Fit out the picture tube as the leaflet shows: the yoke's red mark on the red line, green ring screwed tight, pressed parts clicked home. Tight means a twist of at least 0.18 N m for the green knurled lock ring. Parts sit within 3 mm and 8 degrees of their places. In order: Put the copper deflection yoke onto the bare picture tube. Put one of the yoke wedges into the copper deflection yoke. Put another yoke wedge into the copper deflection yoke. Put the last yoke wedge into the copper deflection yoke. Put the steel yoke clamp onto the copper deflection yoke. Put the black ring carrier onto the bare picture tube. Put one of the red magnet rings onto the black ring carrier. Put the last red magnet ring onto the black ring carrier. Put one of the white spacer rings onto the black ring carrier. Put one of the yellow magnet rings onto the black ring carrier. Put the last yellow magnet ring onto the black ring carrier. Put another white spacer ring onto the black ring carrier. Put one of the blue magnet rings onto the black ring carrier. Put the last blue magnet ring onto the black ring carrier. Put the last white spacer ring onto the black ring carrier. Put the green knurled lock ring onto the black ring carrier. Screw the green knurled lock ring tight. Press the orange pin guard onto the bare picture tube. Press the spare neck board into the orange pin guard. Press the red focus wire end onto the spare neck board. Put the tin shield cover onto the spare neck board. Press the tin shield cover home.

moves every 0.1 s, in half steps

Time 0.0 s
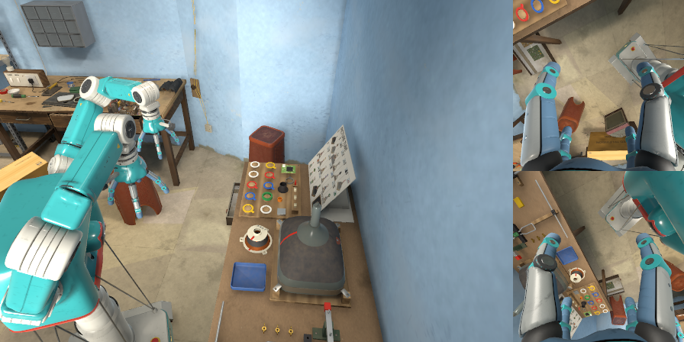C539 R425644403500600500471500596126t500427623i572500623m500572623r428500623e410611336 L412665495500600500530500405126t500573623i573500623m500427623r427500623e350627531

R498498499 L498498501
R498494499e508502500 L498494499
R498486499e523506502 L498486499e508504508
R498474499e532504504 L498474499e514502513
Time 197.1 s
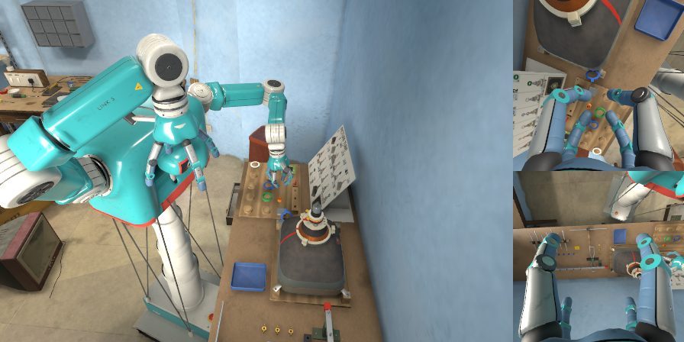C539 R469594372500600500581500559126t500427623i572500623m500572623r428500623e410574346 L529696476511599489447497415034t500525621i522500620m500477621r477500621e522640554

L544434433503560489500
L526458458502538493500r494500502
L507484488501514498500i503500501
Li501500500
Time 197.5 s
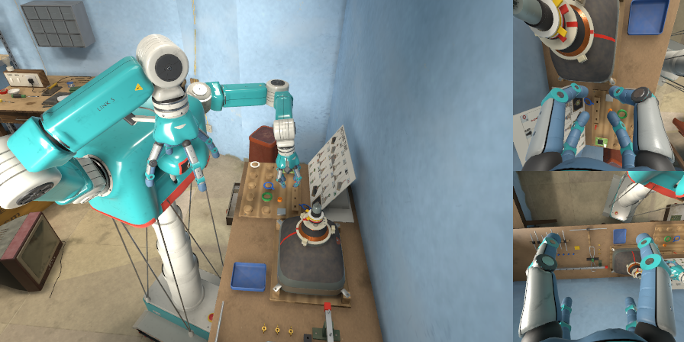C539 R469594371500600500581500559126t500427623i572500623m500572623r428500623e410574346 L535687466513599488425502434044t500529623i529500623m500471623r472500623e525636545

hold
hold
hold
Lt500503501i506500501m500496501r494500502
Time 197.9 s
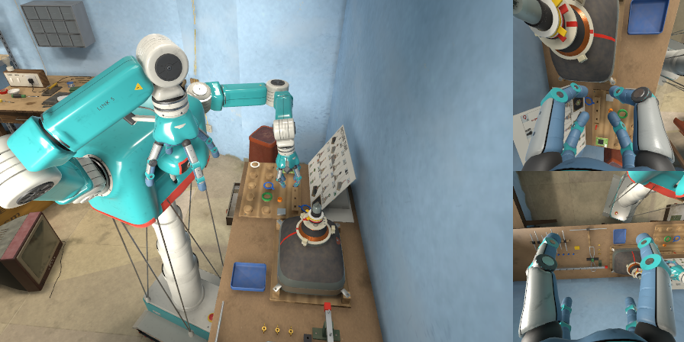C539 R469594371500600500581500559126t500427623i572500623m500572623r428500623e410574346 L535687466513598488425502434045t500529623i529500623m500471623r471500623e525636545

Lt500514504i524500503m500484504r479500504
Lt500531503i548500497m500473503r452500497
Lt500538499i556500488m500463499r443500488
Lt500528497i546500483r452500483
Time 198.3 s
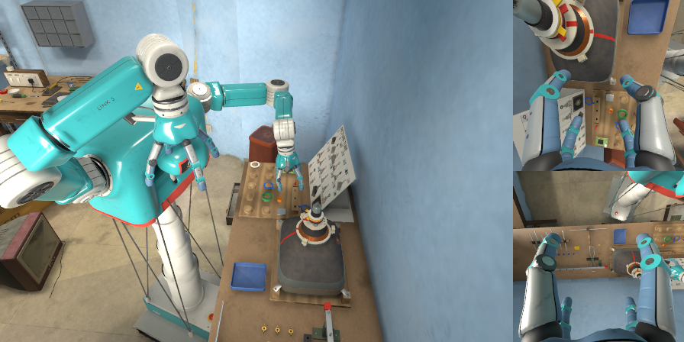C539 R469594372500600500581500559126t500427623i572500623m500572623r428500623e410574346 L535687466513598488425502434095t500556627i568500624m500448627r432500624e525636545

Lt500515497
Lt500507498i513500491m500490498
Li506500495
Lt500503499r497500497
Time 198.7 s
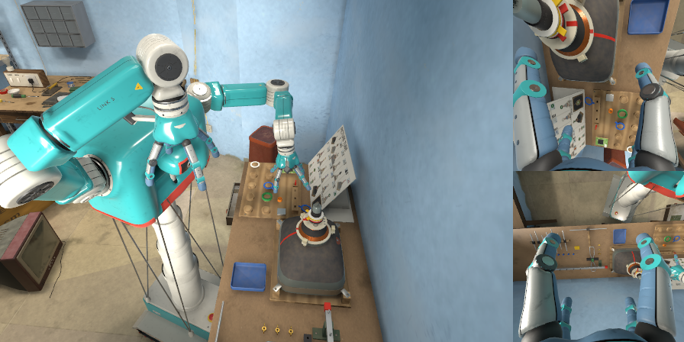C539 R469594372500600500581500559126t500427623i572500623m500572623r428500623e410574346 L535687466513598488425502434126t500572624i595500609m500428623r407500611e525636545

L504506522503500503500t500501500r497500497
L507520552508500508500r497500497
L513532579514500513500t500499500
L517540597519502516500
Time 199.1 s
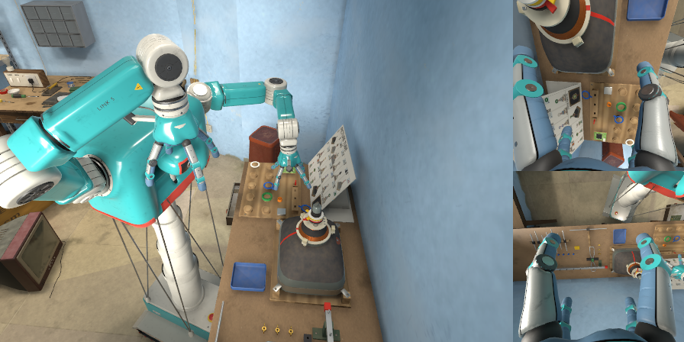C539 R469594372500600500581500559126t500427623i572500623m500572623r428500623e410574346 L537692477507600494425501434126t500573623i596500608m500427623r407500611e523637552

L517544605519502518500
L518544607519500518500
L518546607519500518500
L518546609519500518500
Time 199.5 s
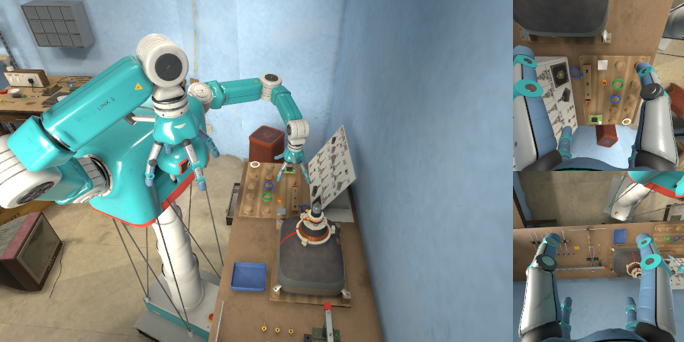C539 R469594372500600500581500559126t500427623i572500623m500572623r428500623e410574346 L541702500493599509424501435126t500573623i596500608m500427623r407500611e518638563

L519548605521500517500
L518552601521500517500
L520570577522500519500
L525594547522500521500
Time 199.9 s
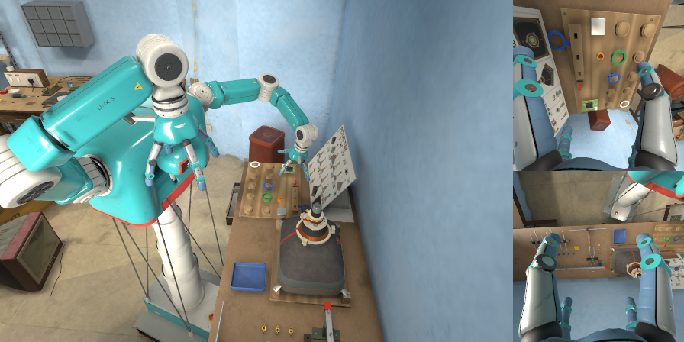C539 R469594372500600500581500559126t500427623i572500623m500572623r428500623e410574346 L545715522479595524424500435126t500573623i596500608m500427623r407500611e516642566

L522606515522502519500
L520604491519502516500
L514588484513500511500
L508572490507500504500
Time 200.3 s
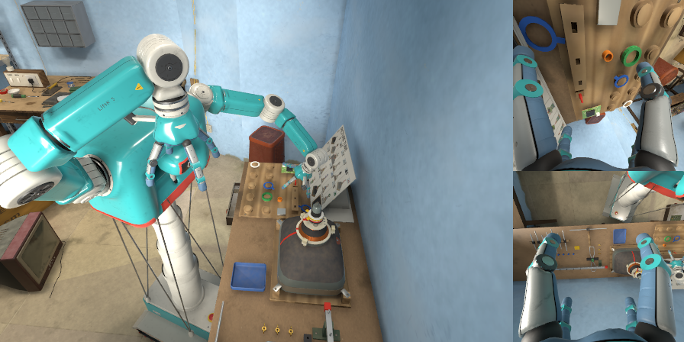C539 R469594371500600500581500559126t500427623i572500623m500572623r428500623e410574346 L549738522467587537424498435126t500573623i596500608m500427623r407500611e520657548

L503558497504500501500
L500548500
L500530500499500498500
hold
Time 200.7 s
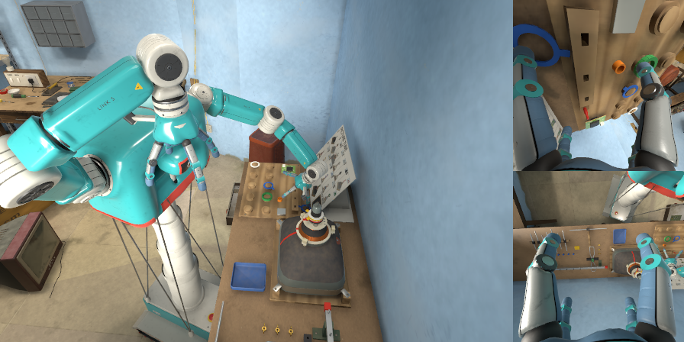C539 R469594372500600500581500559126t500427623i572500623m500572623r428500623e410574346 L550749522466586538424499435126t500573623i596500608m500427623r407500611e519665540

L499498502
hold
hold
hold
L496510507
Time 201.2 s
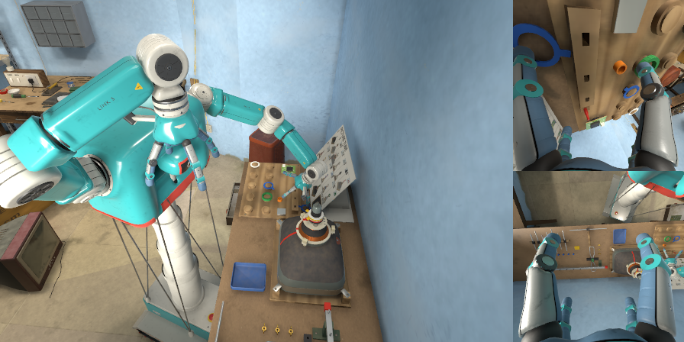C539 R469594372500600500581500559126t500427623i572500623m500572623r428500623e410574346 L550749522467586538424499435126t500573623i596500608m500427623r407500611e519664541

L493520514
L493524514
L495522512
L496518509
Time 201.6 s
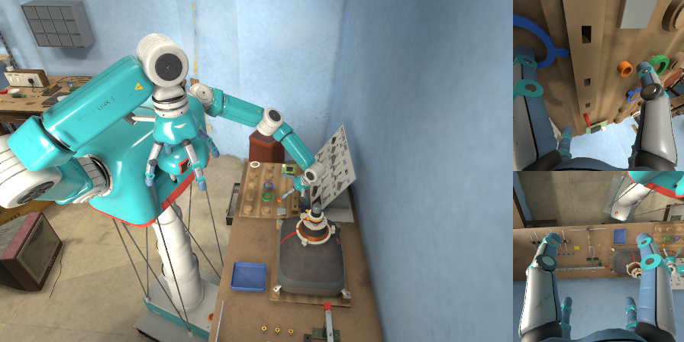C539 R469594372500600500581500559126t500427623i572500623m500572623r428500623e410574346 L549754525467586538424499435126t500573623i596500608m500427623r407500611e518667540

L498512509
L499506511
L498500515
L499496519
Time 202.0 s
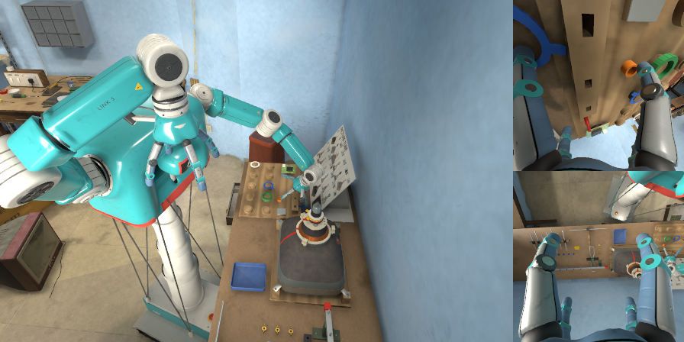C539 R469594372500600500581500559126t500427623i572500623m500572623r428500623e410574346 L549757527467586538424499435126t500573623i596500608m500427623r407500611e517668541

L499496521
L497498521
L498498523
L499498527i499500501
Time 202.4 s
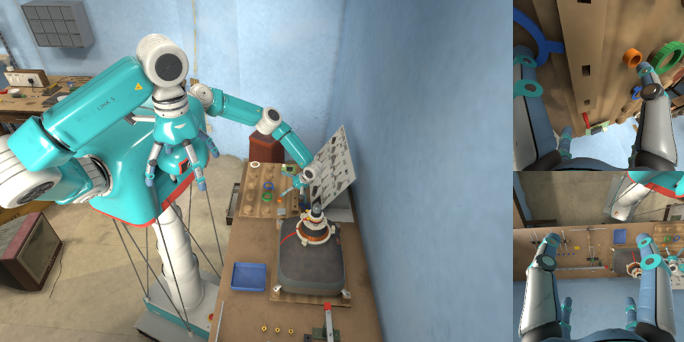C539 R469594372500600500581500559126t500427623i572500623m500572623r428500623e410574346 L549756532467586538424499435126t500573623i596500608m500427623r407500611e517668544

L498498525i500500501
L498496525i499500501
L499496527
L499498527i501500500
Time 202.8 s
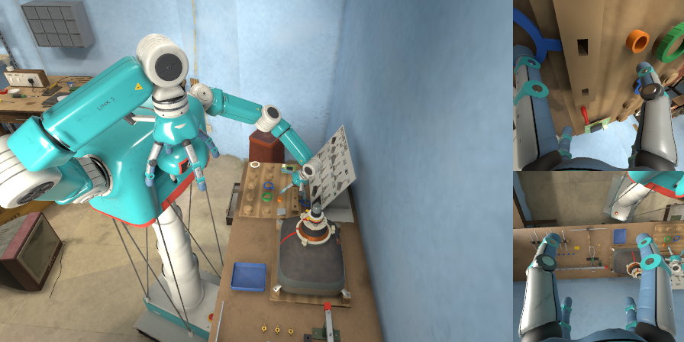C539 R469594372500600500581500559126t500427623i572500623m500572623r428500623e410574346 L549756538467586538424499435126t500572623i596500609m500427623r407500611e516667548

L498498525i501500500
L498498525
L498498525
L498496525
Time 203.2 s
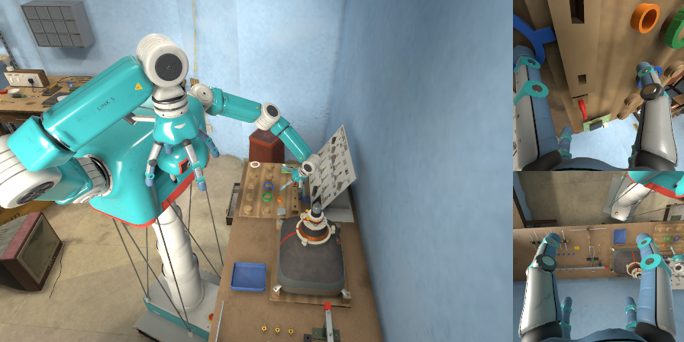C539 R469594372500600500581500559126t500427623i572500623m500572623r428500623e410574346 L549757543467586538424499435126t500572623i596500609m500427623r407500611e516666551

L500496523
L500498515
hold
hold
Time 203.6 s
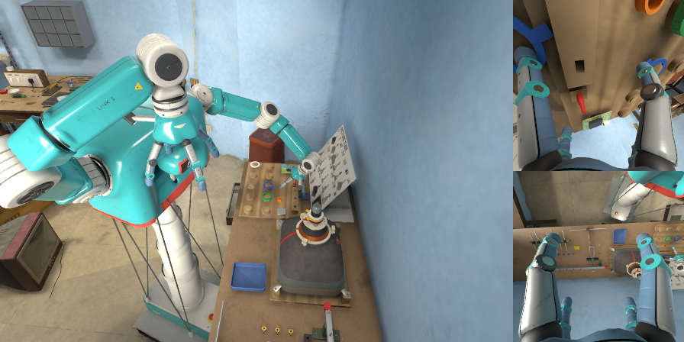C539 R469594372500600500581500559126t500427623i572500623m500572623r428500623e410574346 L549757546467586538424499435126t500572623i595500609m500427623r407500611e515666553

hold
L500496515
L502496531
L501498537
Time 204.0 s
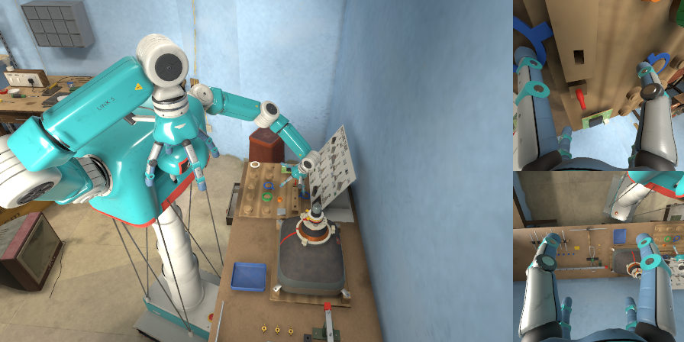C539 R469594372500600500581500559126t500427623i572500623m500572623r428500623e410574346 L549756550467586538424499435126t500572623i595500609m500427623r407500611e515665554

L501498535
L503496536
L503496536
L503498536
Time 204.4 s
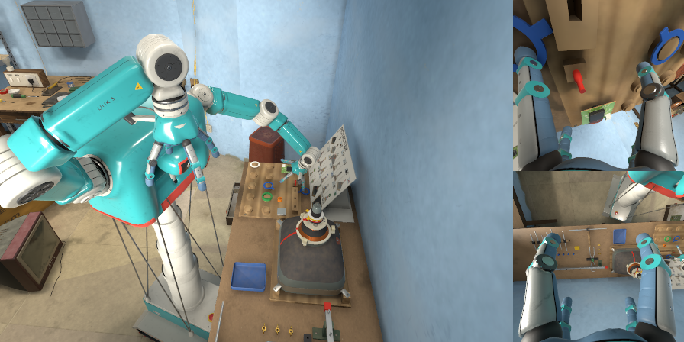C539 R469594372500600500581500559126t500427623i572500623m500572623r428500623e410574346 L550756558467586538424499435126t500572623i595500609m500427623r407500611e514665557

L503498534
L501496535
L501496535
L503498534
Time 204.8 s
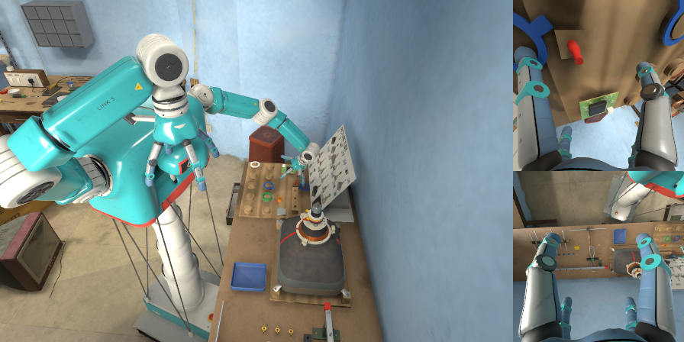C539 R469594372500600500581500559126t500427623i572500623m500572623r428500623e410574346 L550756565467586538424499435126t500572623i595500609m500427623r407500611e513665559

L502498531
L501498527
L500496523
L499496521
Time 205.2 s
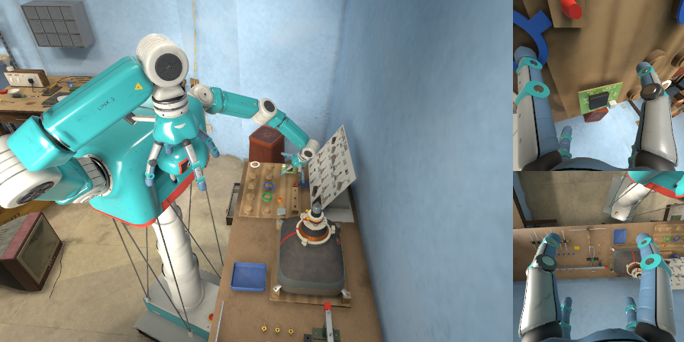C539 R469594372500600500581500559126t500427623i572500623m500572623r428500623e410574346 L551756571467586538424499435126t500572623i595500609m500427623r407500611e512665560

L500498523
L500498523
L499498521
L498494515
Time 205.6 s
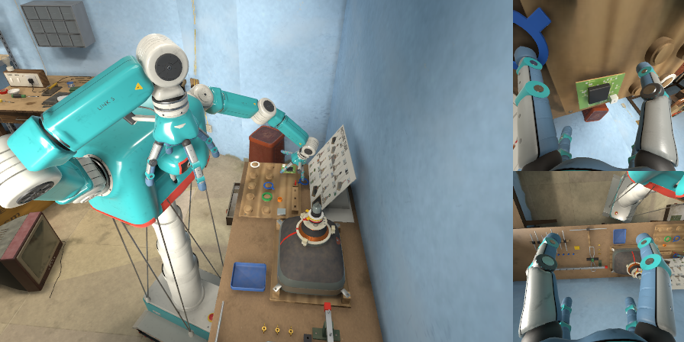C539 R469594372500600500581500559126t500427623i572500623m500572623r428500623e410574346 L551756576467586538424499435126t500572623i595500609m500427623r407500611e512665561

L496492507
L492490502
L489490499
L487490497
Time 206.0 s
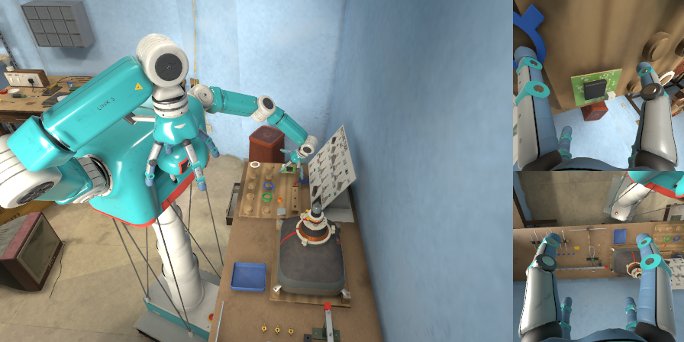C539 R469594372500600500581500559126t500427623i572500623m500572623r428500623e410574346 L550755577467586538424499435126t500572623i595500610m500427623r407500611e511663564

L487492497
L485494498
L481496499
L482498501
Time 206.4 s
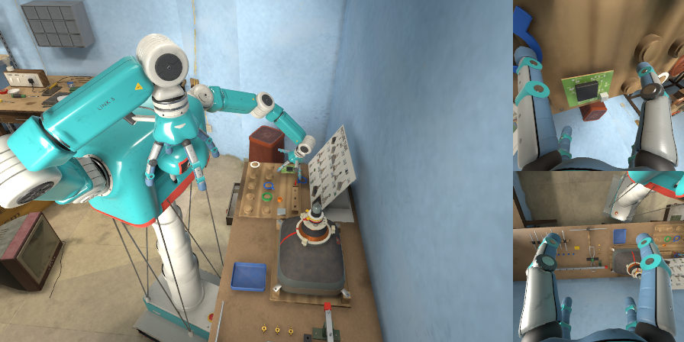C539 R469594372500600500581500559126t500427623i572500623m500572623r428500623e410574346 L547754576467586538424500435126t500572623i595500609m500427623r407500611e510661567

L482498501
L482498501
L481498499
L481498499
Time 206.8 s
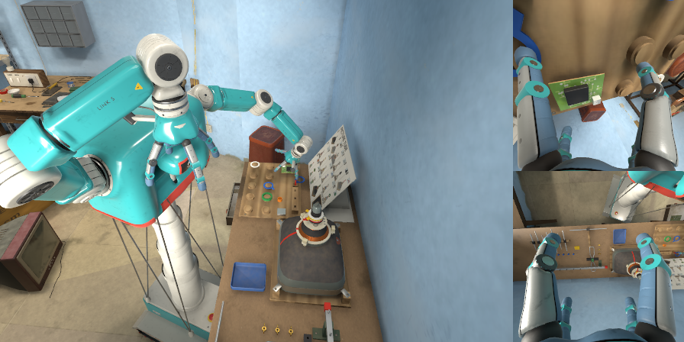C539 R469594372500600500581500559126t500427623i572500623m500572623r428500623e410574346 L543754576467586538424500435126t500572623i595500609m500427623r407500611e508659571

L480498501
L480498501
L477496500
L475496498
